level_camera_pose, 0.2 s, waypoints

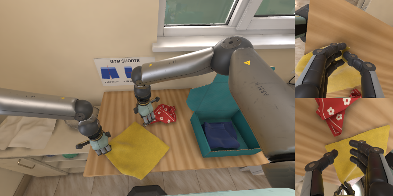R -13 599 370, 3 100 -3, 61 -5 -79, 27, tips 0 -23 144, 23 21 146, 0 22 146, -23 21 146. L -224 656 231, 0 100 0, -38 0 93, 2, tips 0 7 143, 23 -3 144, 0 -13 148, -23 -4 144. Base. Camera 714, 0 75 66, 100 0 0
R497650343503600497561495421027t500500500i500500500m500500500r500500500 L444664308500600500462500593002t500500500i500500500m500500500r500500500 B500500500

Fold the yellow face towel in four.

R490655345504600496565494424027 L444664308500600500462500593000t500492496i500499500m500510497r500501500
